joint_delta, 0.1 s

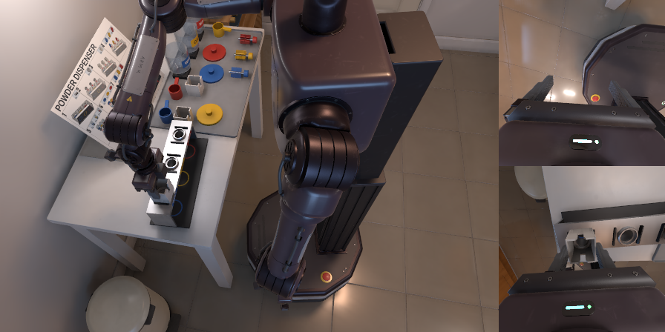R joints 92 -3 -114 75 -67 8 -3, 467 60 918, 0 0 -100, -14 -99 0, 51. L joints 16 25 -121 43 -2 -14 118, 116 274 472, 0 0 -100, 0 -100 0, 110. Torso joints 806. Base. Camera 168 521 1807, 4 -50 -87, -100 2 -6

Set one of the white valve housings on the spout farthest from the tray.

R499499499499500500500518 B500500500
